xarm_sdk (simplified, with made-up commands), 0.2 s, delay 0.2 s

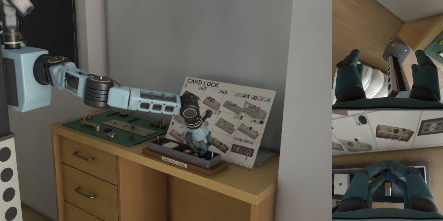R 284 -736 59, 52 3 -85, -16 -98 -14, 0, tips 19 -6 131, 19 7 131, -19 12 131, -19 -10 131. L 299 300 257, 0 0 -100, 39 -92 0, 112, tips 19 66 131, 19 -66 131, -19 -66 131, -19 66 131. Base. Camera -998 -1408 613, 81 52 -27, 54 -84 0
right.set_servo_cartesian([284.5, -735.5, 58.5, -171.0, -30.2, -13.7])
right.set_gripper_position(0)
right.move_thumb(18.6, -6.3, 130.5)
right.move_index(18.6, 6.9, 130.5)
right.move_middle(-18.6, 11.9, 131.4)
right.move_ring(-18.6, -10.4, 131.4)
left.set_servo_cartesian([298.6, 300.2, 256.8, -180.0, -0.1, 22.8])
left.set_gripper_position(850)
left.move_thumb(18.6, 66.1, 131.0)
left.move_index(18.6, -66.1, 131.0)
left.move_middle(-18.6, -66.1, 131.0)
left.move_ring(-18.6, 66.1, 131.0)
base.move(0.0, 0.0, 0.0)

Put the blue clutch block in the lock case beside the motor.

right.set_servo_cartesian([288.8, -731.7, 54.6, -178.8, -25.2, -10.0])
right.set_gripper_position(1)
right.move_thumb(18.6, -3.8, 129.5)
right.move_index(18.6, 3.6, 129.4)
right.move_middle(-18.6, 5.8, 129.3)
right.move_ring(-18.6, -4.7, 129.4)
left.set_servo_cartesian([298.4, 300.4, 256.8, -180.0, -0.1, 22.8])
base.move(0.1, 0.0, 0.0)
